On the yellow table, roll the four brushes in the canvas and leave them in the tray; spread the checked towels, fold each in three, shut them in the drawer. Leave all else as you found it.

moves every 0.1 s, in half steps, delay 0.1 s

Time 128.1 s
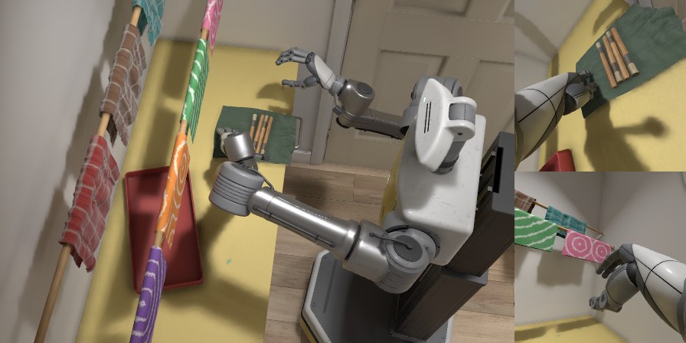C562 R522864523409538515475419554050t513518634i524584636m507584636r489584631e653907494 L483920478478596483507484402041t530395601i529343602m505334610r481344605e494807398

R425572489474492451500e410498573
R426578466482482441500e401492577
R436578447492474434500e397484578
R452574435502468430500e399476576
R474568432508462430500e406470570
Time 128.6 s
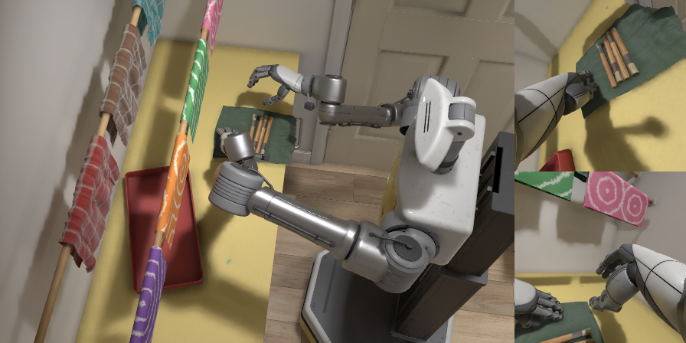C562 R505885516437577496436451559050t513518634i524584636m507584636r489584631e630906512 L483920478478596483507484402041t530395601i529343602m505334610r481344605e494807397

R493556436511458436500e414466562
R509544444513458441500e424466553
R518532457515460449500e433466545
R521522468516464455500e441468537
R520512479514472464500e450472531
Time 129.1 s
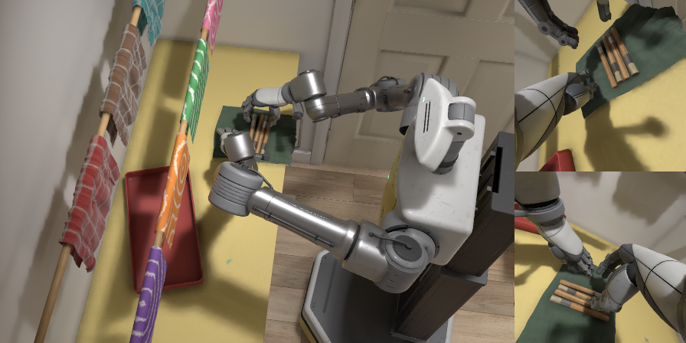C562 R507899502486599493404489526050t513518634i524584636m507584636r489584631e610898526 L483921478478596483507484402041t530395601i529343602m505334610r481344605e494807397

R513504487510480475500e462478521
R509500494506486484500e477486514
R505498497e487492507
hold
hold
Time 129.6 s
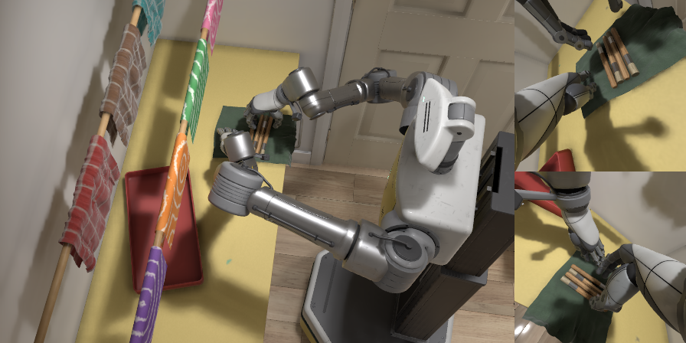C562 R510901500504600499401504513050t513518634i524584636m507584636r489584631e602893531 L483921478478596483507484402041t530395601i529343602m505334610r481344605e494807397

hold
R498504499502500500500t500498500i500502500m500502500r500503500
R495508497501500498500t499495500i500505500m500506500r500506500
R493514498499498494500t499492500i500508500m500509500r500509500 Lm501502503
R491516496498498492500t498490500i500510500m500510500r500510500
R489518496500498492500t498490500i500510500m500510500r500510500
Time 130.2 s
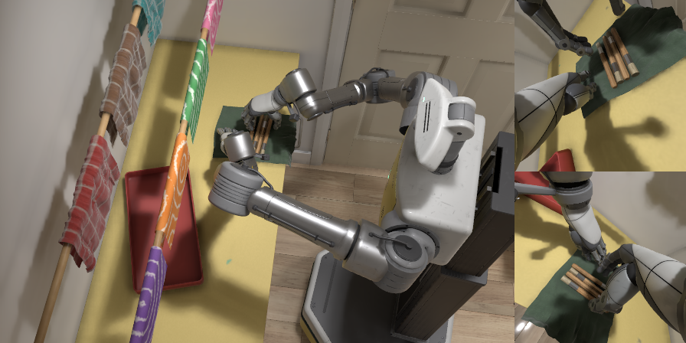C562 R509903500507600499401507512062t512512634i525590636m507591636r489591632e601893531 L483920478478596483507484402041t530395601i529343602m505334610r481344605e494807397

R491518496500500492500m500506500 Lm501501501
R493518498501500494500 Lm501502502
R496518499499498494500
R498518499499498496500 Lm501501502
R500516498
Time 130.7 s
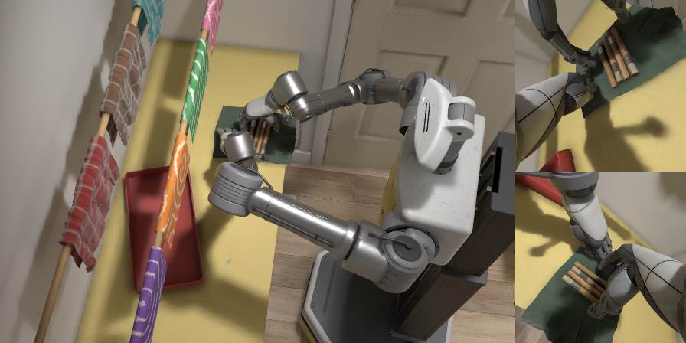C562 R507908500513599499401513511079t511503634i525599636m507598636r489599632e598893530 L483920478478596483507484402041t530395601i529343602m505334610r481344605e494807397

R501516498 Lm501501501
R501516498
R502516500
R500514500
R500512498 Lm501502502
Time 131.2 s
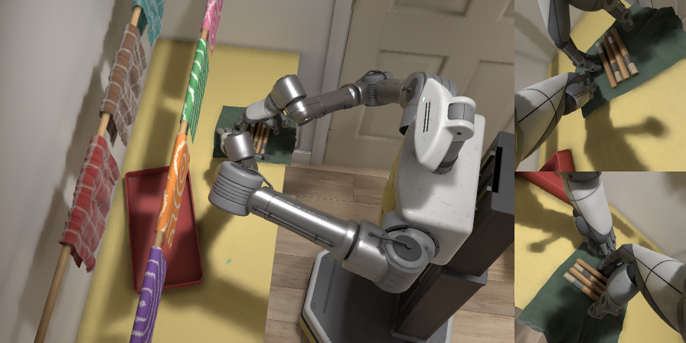C562 R507913500514599499401514511079t511503634i525599636m507598636r489599632e600894529 L483921478478596483507484402041t530395601i529343602m505334609r481344605e494807398

R501508498 Lm501503503
R501504498
R501500498
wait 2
R503498497
R508498498
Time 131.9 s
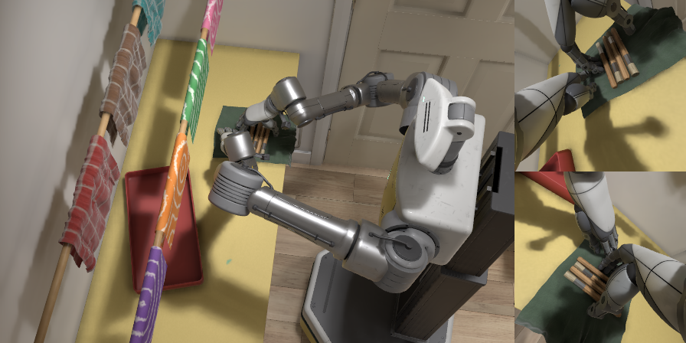C562 R507915500513599499401513511079t511503634i525599636m507598636r489599632e601895529 L483920478478596483507484402041t530395601i529343602m505334610r481344605e494807398

R510498498
R512498497
R512498497
R514498497 Lm500503503
R514498497
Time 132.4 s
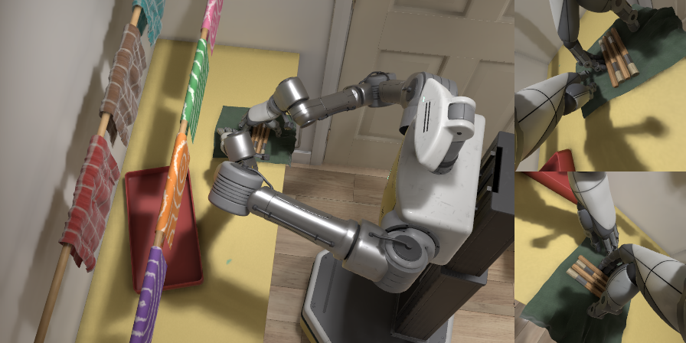C562 R509915500513599499401513511079t511503634i525599636m507598636r489599632e603895529 L483920478478596483507484402041t530395601i529343602m505334610r481344605e494807398

R513498495500498500500
R513498495 Lm501503504
R514498497
R512498497
R512498497
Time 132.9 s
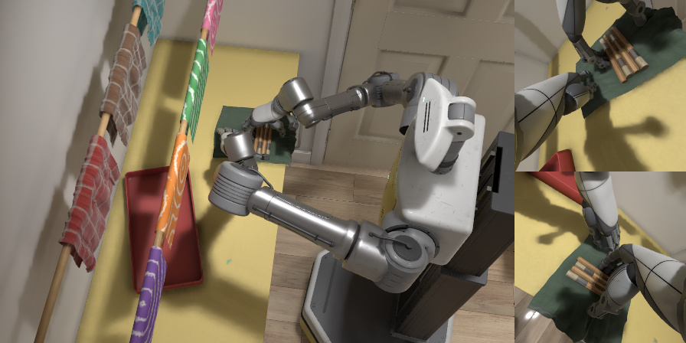C562 R512915499513599499401513510079t511503634i525599636m507599636r489599632e606895529 L483920478478596483507484402041t530395601i529343602m505335610r481344605e494807397

R512498497
hold
R505500497
hold
R501498498 Lm500502502
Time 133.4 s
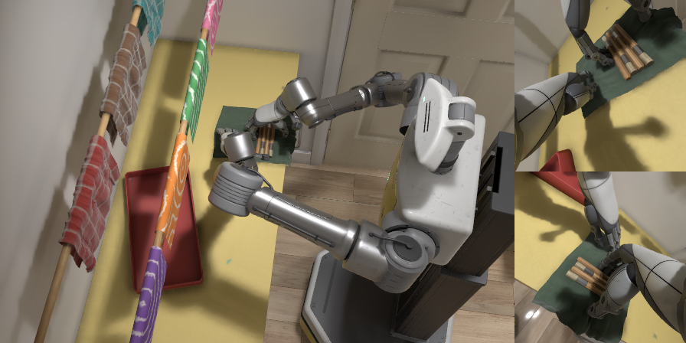C562 R514915499513599499401513510079t511503634i525599636m507599636r489599632e608896529 L483920478478596483507484402041t530395601i529343602m505335611r481344605e494807397

hold
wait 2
R500492498t500501500i500497500m500497500r500497500 L501496496
R498484499t501505500i500494500m500493500r500494500 L501490496
R498476499t501508500i500491500m500490500r500491500 L503482495
R500472498502498500500t502510500i500490500m500489500r500489500 L505474495m500500501
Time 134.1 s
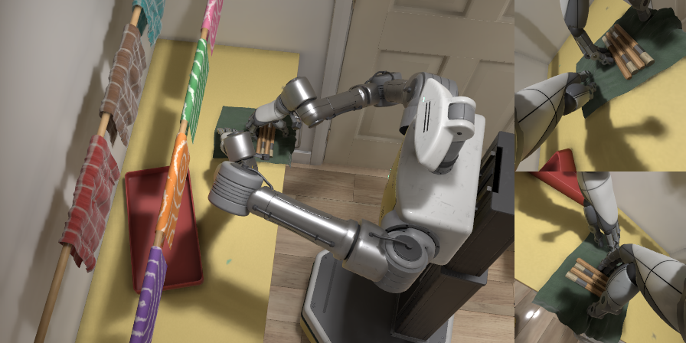C562 R514914499513599499401513510075t511504634i525596636m507596636r489597632e607895530 L483920478478596482507484402040t530395601i529343602m505336611r481344605e494806397

R500472498t502509500i500490500m500495500r500495500 L504472493m500498498
R500476498500500502500t501508500i500495500m500495500r500495500 L506472492
R506480501501500512500t500503500i500497500r500497500 L510474491504496499500
R515482505501498522500t500498500m500499500 L514472489510492498500m500501500
R525486510501496531500t500504499i500496499m500498499 L521472485515488494500m500501500
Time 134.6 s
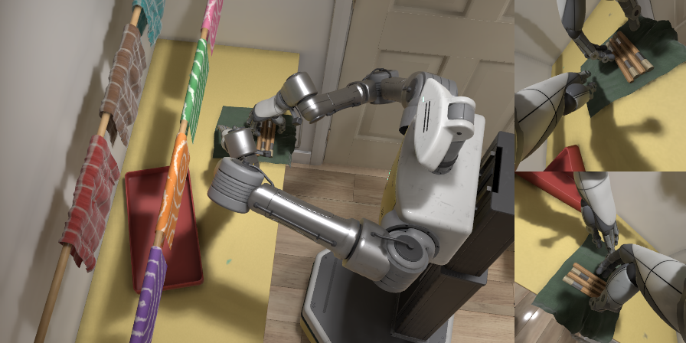C562 R514908500510599499401510509051t513517634i524585636m507585636r489586632e606894531 L485913477479596483508484402039t530395601i529343602m505337614r481344605e494800395

R533488517502496533500t500501500i500499500m500499500 L529472483517484494500m500496495
R541490525502496533500t500504500i500498500m500498500 L539474482519484495500
R546492528504496532500t500499500i500502500m500501500 L543474482519484495500e479534439
R543496525504496526500m500501500 L539478482516486496500
R533498519503498520500t500499500m500501500 L530484487512490497500m500501500
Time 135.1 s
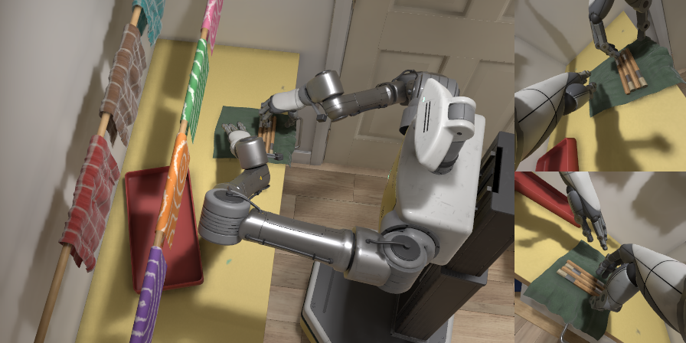C562 R521905505483598501402483505047t513519634i524582635m507583635r489585632e632894529 L493907474484599495520499402039t530395601i529343602m505338615r481344605e488807379

R519500510 L519492493m500497496
Lm500496495
R501500498500500500500
R501498498
Lt500500501i500502503
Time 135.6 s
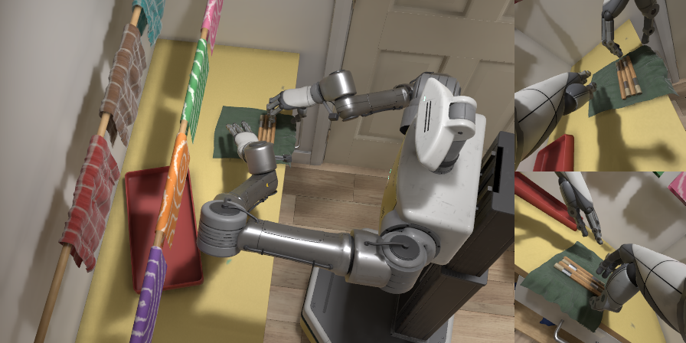C562 R525905508474597502404474504050t513518634i525584635m507584635r489585632e643893527 L497905472485599500525503403039t530395601i529343602m505338615r481344605e487810375

Lt497509510i499507508m500499498
Lt491540529i498518518m501509507r501506506
Lt484577535i497533525m501530517r504514513
Lt482598522i497534522m502538517r506531521
Li498522513m501536510r506530518
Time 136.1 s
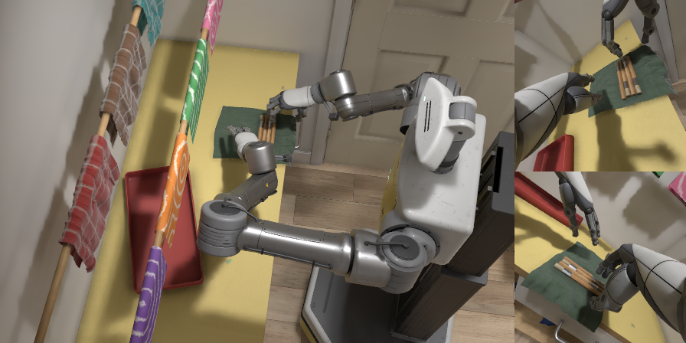C562 R525904508474597502404474504050t513518634i525584635m507584635r489585632e643893527 L497905472485599500525503403060t522431628i527361620m505350626r483350612e487810375

Lt494540497i499513506
Lt497518496m500509500r502515505
hold
L503498497t500503499i500505501m500504500r500508502
R504500501501500504500 L509498496504496501500t501496500i500508501m500506500r500507501
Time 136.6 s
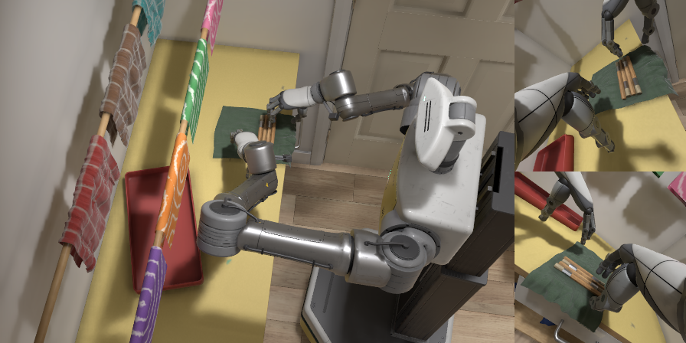C562 R525904508474597502404474504050t513518634i525584635m507584635r489585632e643893527 L497904472485599500525503403104t509508634i525387635m506387635r489385631e487810375

R509500502500498508500 L518498496511492502500t501492500i500510500m500509500r500508500
R513500503499498513500 L530496497515490503500t502490500i500510500m500510500r500510500
R515500503499498515500 L538496497520488506500t502490500i500510500m500511500r500510500
R518502506502498516500 L542496496522486507500t502490500i500510500m500511500r500511500
R518502506502498518500 L540498497524484505500t502490500i500511500m500511500r500511500e502568483
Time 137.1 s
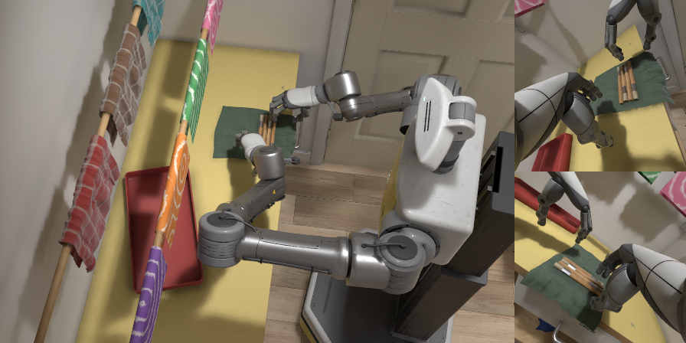C562 R527905509467594501406467503050t513518634i525584635m507584635r489585632e650893523 L502904473483598508531513406081t511497634i525402635m506399635r489399631e486819371

R515504505500498518500 L539498499524484505500t502489500i500511500m500511500r500511500
R516504506500498518500 L539500501524486507500t501491500i500505500m500506500r500510500
R516506506500498516500 L539500501522486507500t501496500i500504500m500505500r500505500
R515506505500500516500 L537502501522486505500t500497500i500502500m500504500r500503500
R514506505500500516500 L535502502522484505500i500503500m500502500
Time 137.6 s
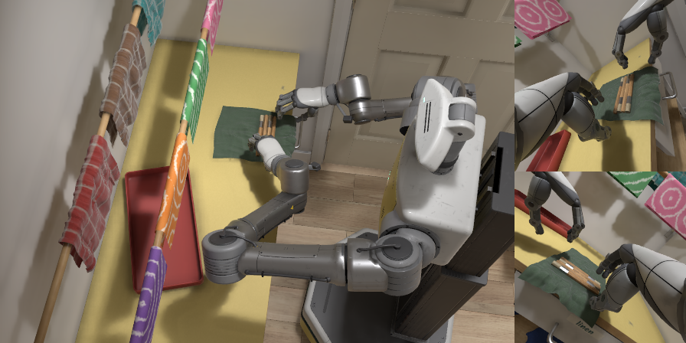C562 R531906511453588500412453501050t513518634i525584635m507584635r489585632e662892516 L511903473476594526542534416054t513484634i525414635m506413635r489414631e488837369

R514508505500498516500 L535502502522484507500t500501500i500501500m500501500e521566511
R512508505502498518500 L538506503523486509500t500499500i500501500m500501500e525564521
R512508505502498518500 L536510506522488513500i500499500
R511508504500498516500 L539514507520488516500
R511508504500498516500 L539518509518486514500
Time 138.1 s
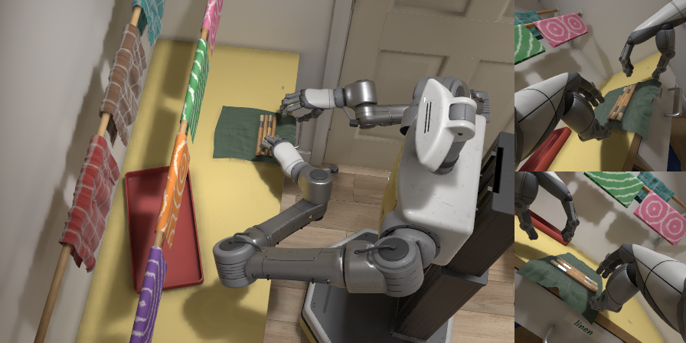C562 R533908513440580500420440500050t513518634i525584635m507584635r489585632e670892509 L520904475465585540549553430050t513483634i525417635m506416635r489415631e494855372

R509512504500498516500 L540524511518486514500
R509514504499498515500 L537528510520486516500e548562536
R507516504499498515500 L535530510520488516500i500501500e551560533
R509518504499500515500 L531530509520488514500e556568520
R509520504499500515500 L526530506520486514500e563576506
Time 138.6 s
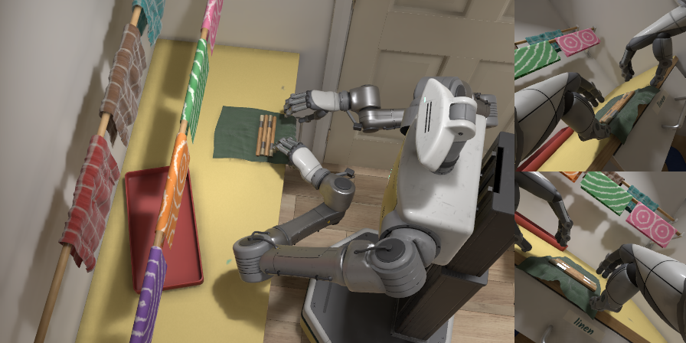C562 R535911514429570498430429498050t513518634i525584635m507584635r489585632e674890505 L529910479449571548548570447050t513482634i525416635m506416635r489415631e506872381

R507520502501498514500 L521530503520486514500e565572497
R505522503499498515500 L513528503515490511500e554556495
R507526504499498515500 L506526501510494508500e537540493
R507528504499498515500 L500522500e524528490
R505526503499498515500 L496520499e517520486
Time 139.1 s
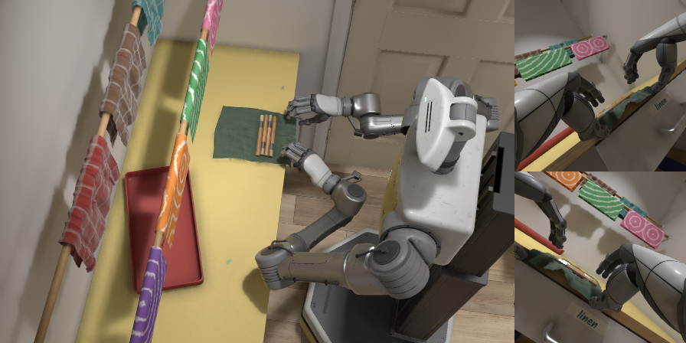C562 R536917516420560497440420498050t513518634i525584635m507584635r489585632e674891502 L533917480437558552545581463049t513482634i525417635m506416635r489415631e520888381

R502520501501500512500 L495518497500500500500e513516485
R504514501500500508500 L495514497e511512487
R504508499501500504500 Le506508492
hold
R500500498500500500500
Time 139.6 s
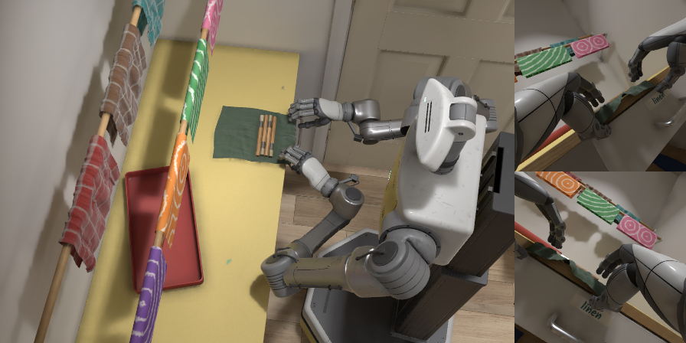C562 R537921516415553496447415498050t513518634i525584635m507584635r489585632e673892502 L531921480437557552544582463049t513482634i525417635m506416635r489415631e523892378

hold
hold
hold
R501500498 L501500498
R501502498 L500504500
R501506496 L500508500
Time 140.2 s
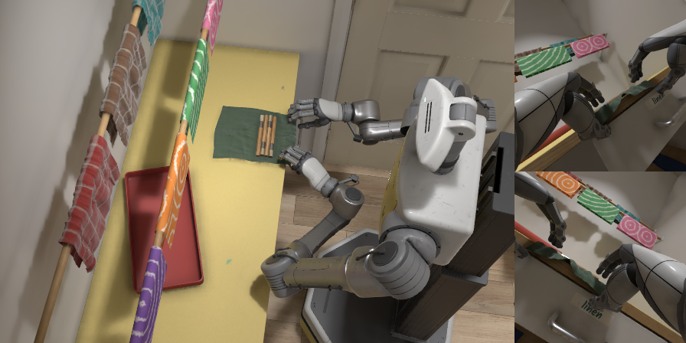C562 R537922516415553496447415498050t513518634i525584635m507584635r489585632e673893502 L531921480437558552544582463049t513482634i525417635m506416635r489415631e523892378

R501510496 L502510500
R501512494 L502512500
R501510494 L502512501
R501508496 L502510500
R500506498 L502506500
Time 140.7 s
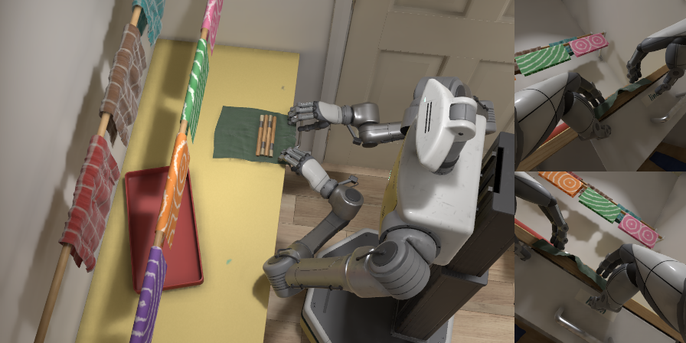C562 R537925515415553496447415498050t513518634i525584635m507584635r489585632e672894501 L532924481437557552544582464049t513482634i525417635m506416635r489415631e525893378

R500502498
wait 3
Rm500499500
hold
hold
R500496498t501504500i500497500m500496500r500496500 L500496500t500497500i500504500m500504500r500504500
R500494498t501507500i500494500m500493500r500493500 L500494500t501494500i500507500m500507500r500507500
R500492498t502510500i500491500m500490500r500490500 L500492500t501491500i500510500m500510500r500510500
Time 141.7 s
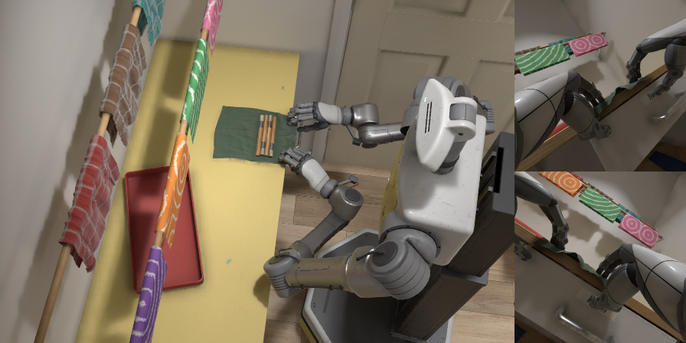C562 R536925515415553496447415498047t513519634i524583635m507583636r489583632e672894501 L531925481437557552544582463046t513481634i525418635m506418635r489417631e525893378

R500492498t502511500i500489500m500488499r500489500 L500494500t502490500i500511500m500511500r500511500
R498494499t502510500i500489500m500487499r500489500 L500494500t502490501i500513500m500512500r500511500
R498496499t500503500i500494500m500494499r500496500 L500496502t501491500i500507499m500507499r500505500
R500498498t500506499i500495499m500495499r500495499 L499498502t500498499i499506498r500506500
R500498498t500499500i500497500m500498499 L499498502t501489497i499512497m500508498r500507500
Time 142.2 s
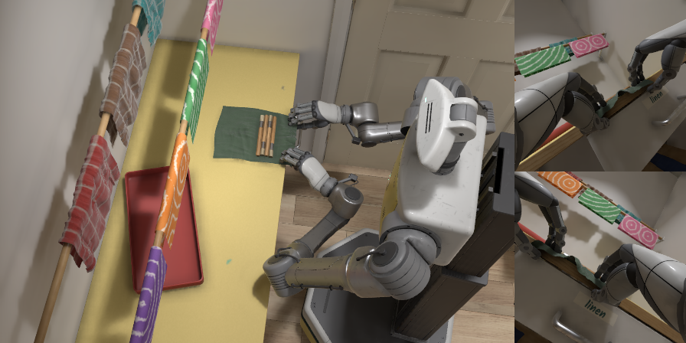C562 R536923515415552496448415498025t515532634i525573636m507573636r489571632e672894501 L531923482437557552544582464022t516467634i525428636m506428636r489431632e525893378

R498496499t500502500i500494499r500496499 L500496500t502480493i498517496m500510497
R497494497t500502501i500494500 L500496500t502475490i498518494m500511496r500506499
R497494497t500506498i499495498m500497499r500496500 L498498500t501482493i498514495m500509497r500505499
R498494499t501517495i499490497m500493498 L498498500t499494498i499509497m500506498r500504499
R500496498t503526490i498484495m499490497r500497500 Lt499497499i499507498m500504499
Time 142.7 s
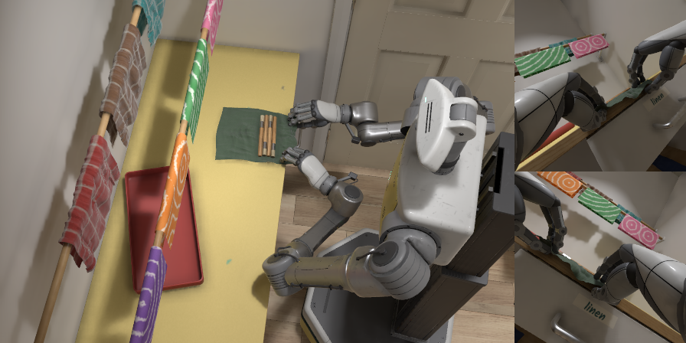C562 R535922515415553496447415498015t516537633i525567635m507570635r489566631e672894501 L531922483437557552544582464000t519451629i524439634m507436634r489437632e524892379

Rt502521492 Lt499497499i499508498m500505499r500503500
Rt500508496i499491497m500496499r500498500 Lt498501501i499506499m500503500r500504500
Rt499502499i499493498m500498500r500497500 Lt498504502i499504499
Rt498497501i500496499m500499501 Lt498505502i500503499r500504499
Rt498493503i500499500m500501501 Lt498505502i500501500m500502500
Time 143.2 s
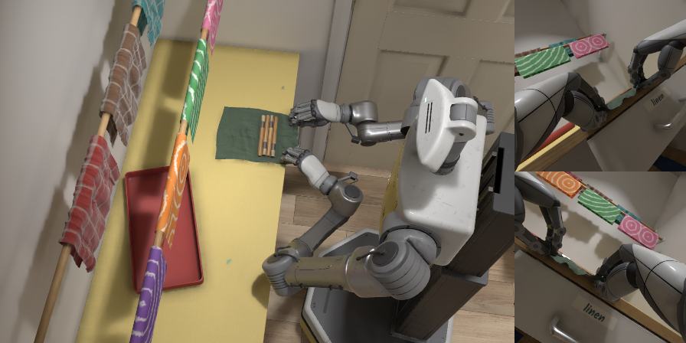C562 R535921515415552496448415498000t519550630i524562634m506564634r489562631e672894501 L531921483437557552544582463000t518454631i524440634m507437635r489439633e524892379

Rt498494503m500500501r500498500 Lt499504502
Lt499504501i500499500m500501500
Rt499498501 Lt499503501i500499500r500503499
Rt499498501i500499500 Lm500502500
Rt499497501
Ri500500501r500498499 Li500500501
Lt500501501
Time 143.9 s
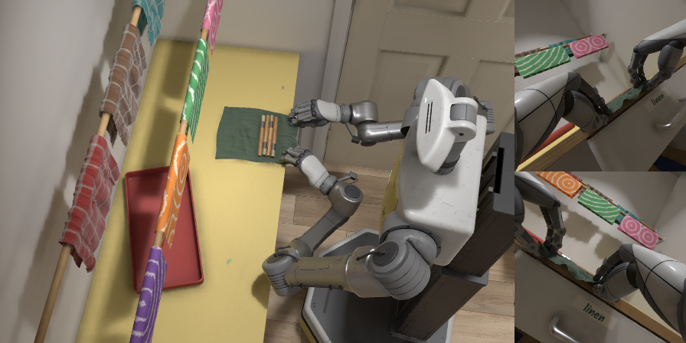C562 R535921515415552496448415498006t517541634i525563635m506565635r489562632e672894501 L531921483437557552544582463007t517461634i525440635m507437636r489439632e524892379

R500500498t500503499i500497500m500498500r500497500 Lt500496499i500502500m500503499
R501498498t500505499i500496499 L501498498t501487496i499507497m499506498r500505498
R502496500t500505499 L501496498t502477491i498513495m499509497r500506497
R504494499t500503499m500498499 L501494498t502477490i498513494m499510496
R504494499t500502499i499497499m500498499r500497499 L503494497t502479491e497494505
R503492497t500503499i499497499m500498499 L503494497t502480491i497514494m500507497
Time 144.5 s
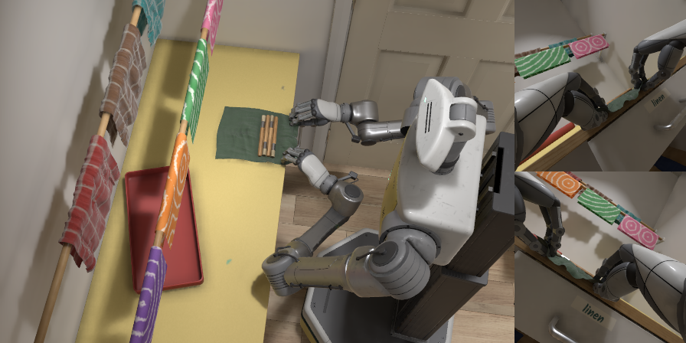C562 R535921515415553496447415498000t518545633i525560635m506563635r489559632e672894501 L531920483437557552544582463000t518454632i525442635m506441635r489444630e524892379

R501492498t500504499 L503494497t502481491
Rt500505499i500497499m500498500 Lt501486494i497512496m500504499r500499501
Rt500506498i500496499 Lt500494498i498508498m500501500r500498501
Rt500507497i499495498 Lt500494498i499508498
Rt500508497i499494498m500498499r500499500 Lt500493498m500501500
Rt500509496i499493497m500498499 Lt500492497i499508497
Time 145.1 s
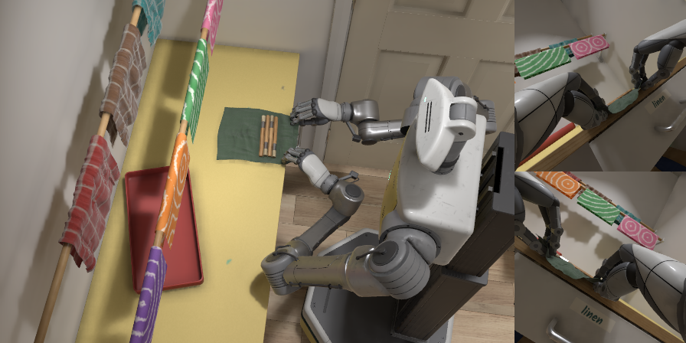C562 R536920515415553496447415498000t518547632i524559635m506560634r489557631e673893501 L531920482437558552544582463000t518454633i525442636m506444634r489443631e523891379

Rt500510496i499492497m500498499 Lt500492497
Rt501511495 Lt500492497m500502499
Rt501512495i498491497m500498499 Lt500492497
R502496500500500498500t501513495 L501496498500500498500t500492497
R498490500501500494500t501514494i498490496m500497499 L500492498499500494500t500492497
R494484499501500487500t501515494 L495486497499500488500t500492497
R488478501500500482500t501516493i498489495m500497499 L491480496497500480500t500492497
R486474501500500475500t501517492i498488495 L491474496494500477500t500492497
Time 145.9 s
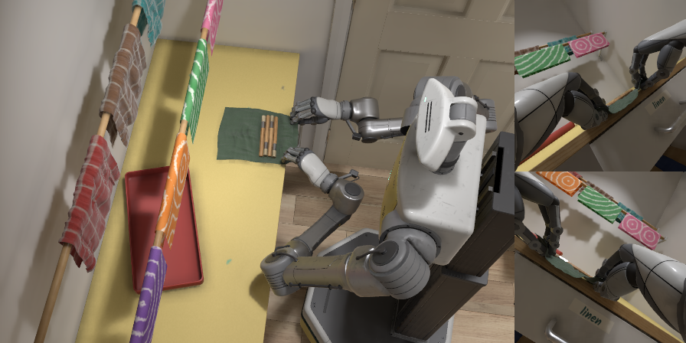C562 R535919516418557496443418498000t518548632i525559635m506558634r489556631e673892502 L531918482439561551548579463000t518454633i525443636m506444634r489443631e523891378

R484472502500500473500t501518492i498487495m500496498 L489474498494500475500t500492497
R486474501500500473500t502519491 L489476498496500474500t500492497e484490492
R484476502500502475500t502520491i497486494 L487478499496498476500t500492497e484488494
R484478500500502475500t502520490m499495498r500499500 L485478499494498477500t500492497
R484478500500500475500t502520490i497485494 L484478500494498475500t500492497
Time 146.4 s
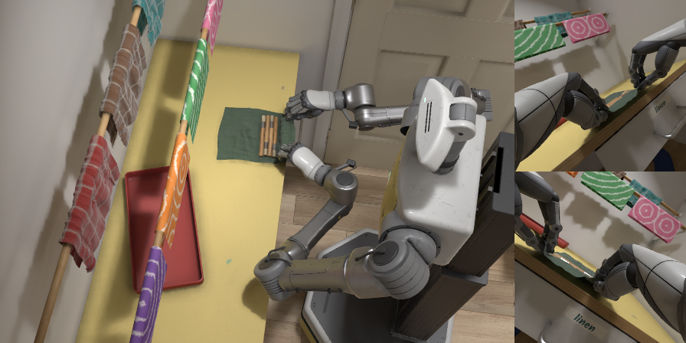C562 R531914516433574496426433498000t518548632i525559635m507558634r489556631e670890510 L528913482455575548564565460000t518454633i525443636m506444634r489443631e519889375

R484480500500500473500t502520491 L484480500496500474500t500492497
R484480500500502473500t502520491 L484482500496500476500t500492497
R483480498500502473500t502520491 L482484500496498476500t500492497e485488495
R481482498500502475500t502520490m500495498 L482484500496498474500t500492497
R480484501500500475500t502520490i498484493r500499500 L482482500494500475500t500492497
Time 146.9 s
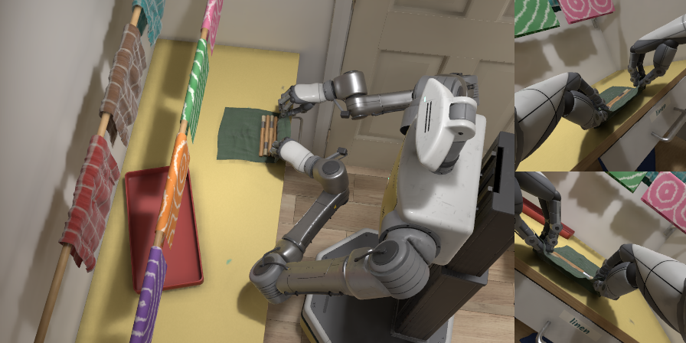C562 R527909517452588497412452500000t518549632i524560635m506558634r489555631e660888523 L524910483473585544578547458000t518454633i525443635m506444634r489443631e516887372

R480484501500500473500t502520490 L482484500494500477500t500492497
R482482500500502473500t502520490 L480484501494498477500t500492497
R480484501500502473500t502520490 L480486501496498474500t500492497
R484486500499502478500t502520490 L484486500497498478500t500492497e487486499
R490490500t502520490 Lt500492497
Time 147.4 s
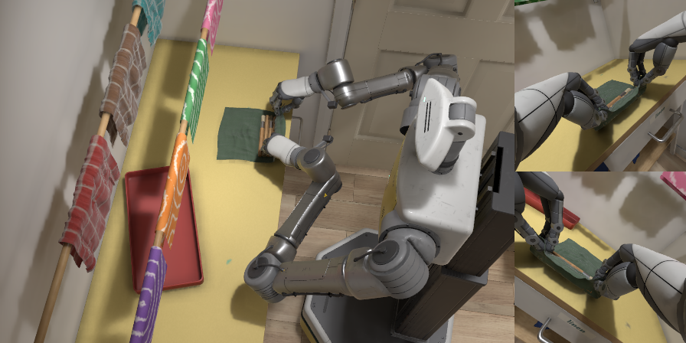C562 R523906517473596497404473501000t519549632i525560635m506558634r489554631e645882538 L520906483493592540586526457000t518454633i525443635m506444634r489443631e513884371

Rt502520490 L498496499t500492497
Rt502520490 L501498498500500500500t500492497
Rt502520490 Lt500492497
Rt502520490 Lt500492497
Rt502520490 Lt500492497
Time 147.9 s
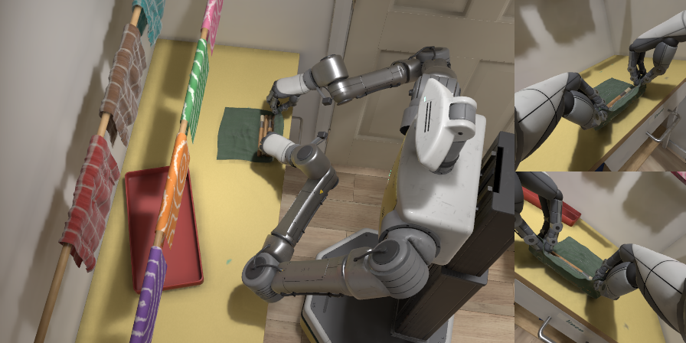C562 R522905518478598497402478502000t519549632i525560635m506558634r489554631e641880541 L519905483498592539588520457000t518454633i525443635m506444634r489443631e512883371

Rt502520490 Lt500492497
Rt502520490 Lt500492497
Rt502520490 L500498498t500492497
Rt502520490 Lt500492497
Rt502520490 Lt500492497
Rt502520490 Lt500492497
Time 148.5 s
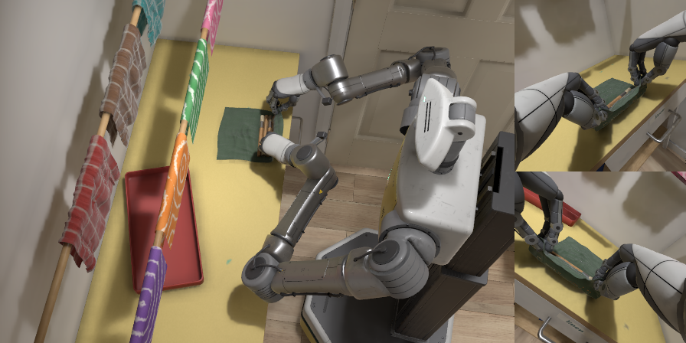C562 R522905518478598497402478502000t519549632i525560635m506558634r489554631e641880541 L518905483498592539588521457000t518454633i525443635m506444634r489443631e512883371

R501498498502500500500t502520490 Lt500492497
R498496499501500496500t502520490 L499498496499500496500t500492497
R494496501500500492500t502520490 L495496495498500492500t500492497
R487496505501502485500t502520490 L488496495497500486500t500492497
R482496504500502482500t502520490 L482498494496498482500t500492497
R481496505501502479500t502520490 L478498495495498479500t500491497i498508497
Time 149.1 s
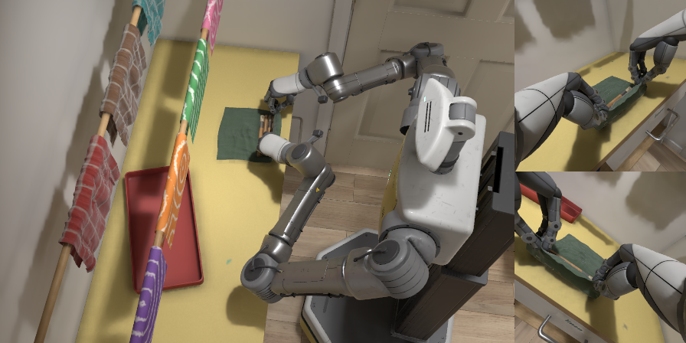C562 R520905518485599497401486502000t519549632i525560635m506558634r489554631e636878544 L517905483504593537589514457000t518454633i525443636m506444634r489443631e511882371

R481498507501502477500t502520490 L479500497495498479500t501488495i497510496m500503499r500501500
R479498505501502477500t502520490 L479500497495498479500t501485494i497512495
R479500505501502477500t502520490 L478502495495498479500t501483493i497514495m500505498e486486495
R481502505501504477500t502520490 L478502495497498478500t502480491i497516493r500502499e486484495
R481502505501504479500t502520490 L479502497497498480500t502477490i496517493m499506497r500502499
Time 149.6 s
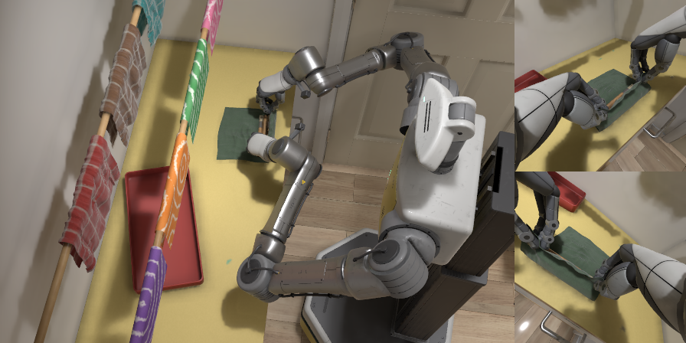C562 R515906519505600497400505504000t519549632i526560635m506558634r489554631e620873550 L512906483522592534591494458000t518454633i526442636m507445635r489444631e509880370

R481502505499502480500t502520490m500494497 L479504497495498481500t502477489i496517492m499507496
R481506505499502480500t502520490 L481506496495498481500t502477489
R482508504502504481500t502520490 L481508498495498481500t502477489i495518492
R482510504502504481500t502520490 L481510498496498482500t502478490i492515494
R482512502502502481500t502520490 L479512497496498482500t502478490m500507497
